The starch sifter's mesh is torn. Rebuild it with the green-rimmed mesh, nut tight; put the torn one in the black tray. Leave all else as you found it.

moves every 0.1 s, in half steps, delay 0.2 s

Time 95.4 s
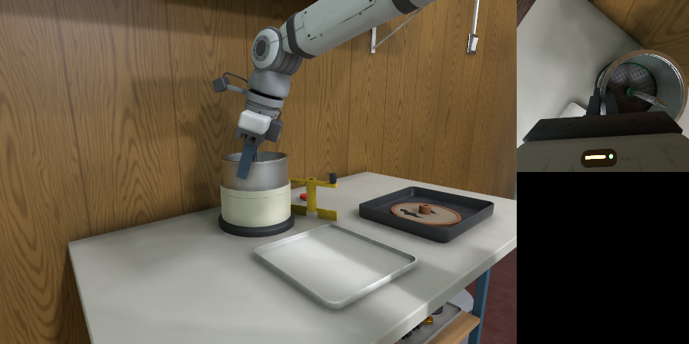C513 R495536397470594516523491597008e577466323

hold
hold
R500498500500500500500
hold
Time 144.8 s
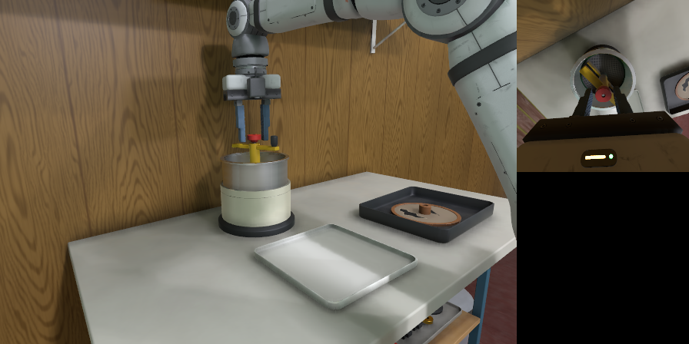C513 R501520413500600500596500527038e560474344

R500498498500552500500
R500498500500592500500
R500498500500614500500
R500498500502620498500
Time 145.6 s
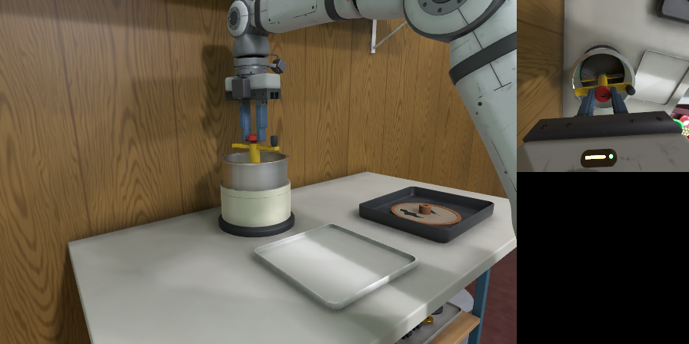C513 R501520412500600500571500430028e561474343

R500498500502620498500
R500498500502620498500
R500498500502620498500
R500498500502620498500
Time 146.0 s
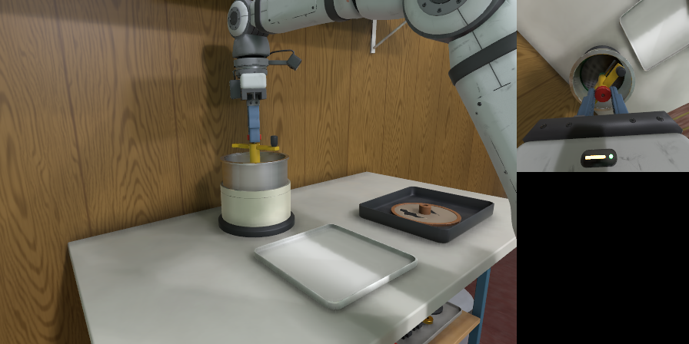C513 R501520412500600500497500400028e561474344

R500498500502620498500
R500498500502616498500
R500498500502590498500
R500498500502562498500
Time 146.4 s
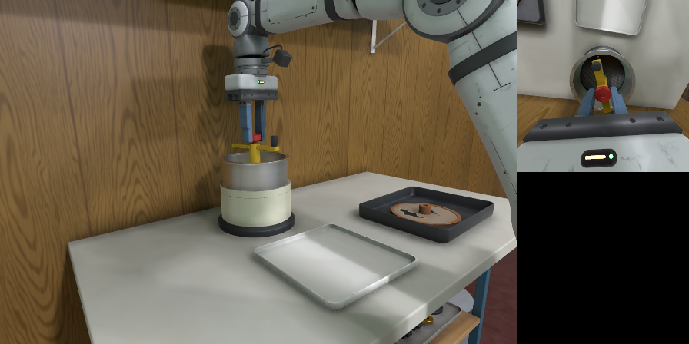C513 R501520412499600499424499435028e561474344

R500498500502536498500
R500498500500522498500
R500498500500516498500
R500498500500514498500
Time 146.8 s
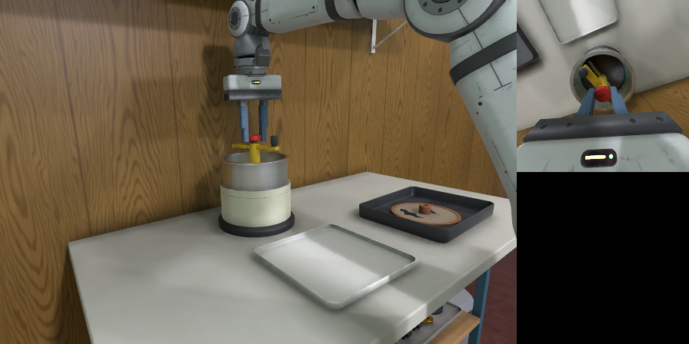C513 R501520412499600499405499469028e561474343

R500498500500514498500
R500498500500516498500
R500498500500526498500
R500498500502536498500
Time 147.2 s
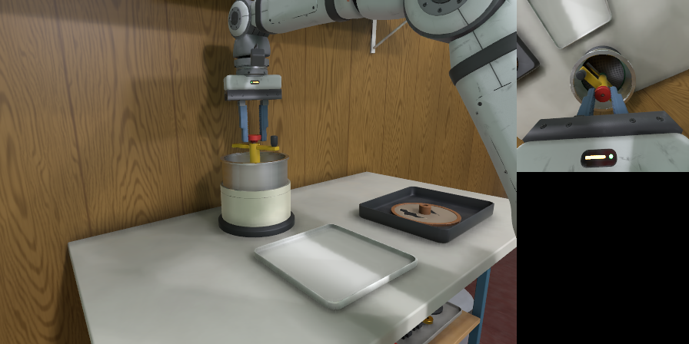C513 R501520412499600499402499479028e561474344

R500498500502542498500
R500498500500542498500
R500498500500542498500
R500498500500542498500
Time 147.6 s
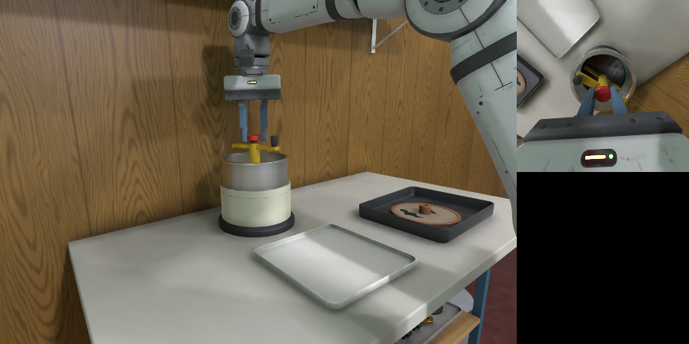C513 R501520412499600500400499504028e561474343

R500498500500544498500
R500498500500544498500
R500498500500544498500
R500498500500542498500
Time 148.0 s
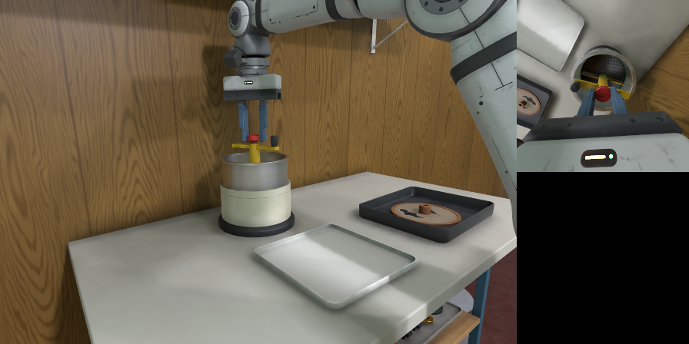C513 R501520413499600500406499533028e561474343

R500498500500532498500
R500498500500522498500
R500500500500494500500
hold
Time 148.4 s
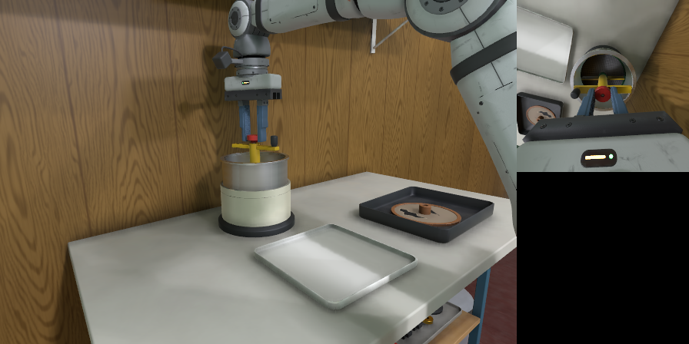C513 R501520413499600500416499555028e561474343

hold
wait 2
R500500500500506500500
R500500500500510500500
R500500500500510500500
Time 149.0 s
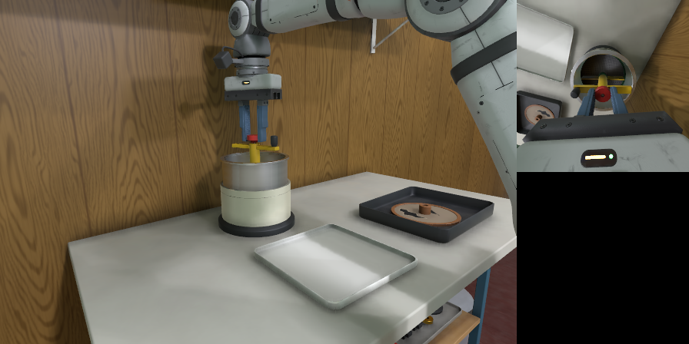C513 R501520412499600500414499552028e561474343

hold
hold
R500500500500504500500
R500500500500506500500
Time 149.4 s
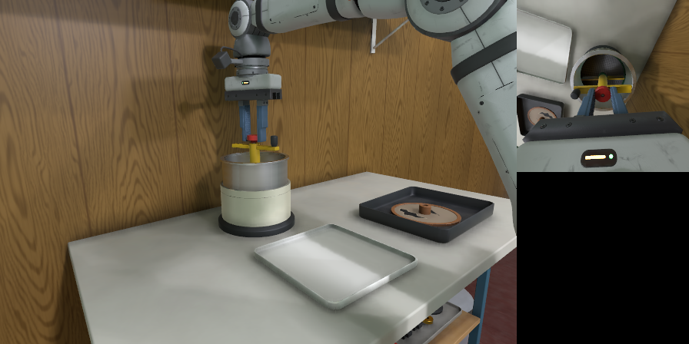C513 R501520412499600500417499555028e561474343

R500500500500506500500
hold
hold
R500500500500506500500
